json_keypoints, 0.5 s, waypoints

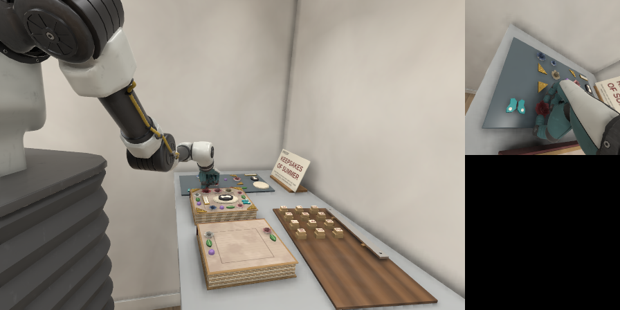R 652 -227 4, 0 -1 -100, 100 -4 0, 16, tips 17 25 106, 17 68 108, 7 44 68, -10 40 60, -21 40 55. Base. Camera -314 -436 398, 97 10 -23, 12 -99 5
{"arm": {"points": [652.1, -226.8, 124.4, 634.0, -226.8, 4.4, 670.2, -228.2, 4.4], "thumb": [17.0, 24.6, 106.4], "index": [17.1, 68.0, 107.8], "middle": [6.7, 43.7, 68.0], "ring": [-9.7, 39.9, 60.4], "little": [-20.5, 39.7, 54.5]}, "base": [0.0, 0.0, 0.000]}

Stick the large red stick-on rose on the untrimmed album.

{"arm": {"points": [653.1, -226.8, 131.8, 642.3, -227.1, 11.8, 663.9, -227.9, 11.8], "thumb": [17.0, 29.3, 104.4], "index": [18.2, 60.6, 104.8], "middle": [6.7, 43.7, 64.5], "ring": [-10.1, 40.4, 57.7], "little": [-20.9, 40.3, 51.8]}}
